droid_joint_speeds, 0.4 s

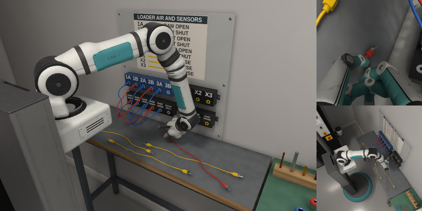R joints 29 71 92 -106 -50 93, 583 -76 926, 34 65 -68, 94 -25 23, 21, tips 0 -14 145, -14 4 120, 15 22 108, -8 11 147, 20 7 92. Torso joints 933. Base. Camera -322 -642 1646, 73 51 -46, 56 -83 -4

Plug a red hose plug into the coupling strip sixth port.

[-0.09, 0.10, -0.06, 0.15, 0.04, -0.12, 0.87, 0.000, 0.000, 0.000, 0.000, 0.000, 0.000, 0.000, 0.000, 0.000, 0.000, 0.000, 0.000, 0.000, 0.000, 0.000, 0.000, 0.000, 0.000, 0.000]
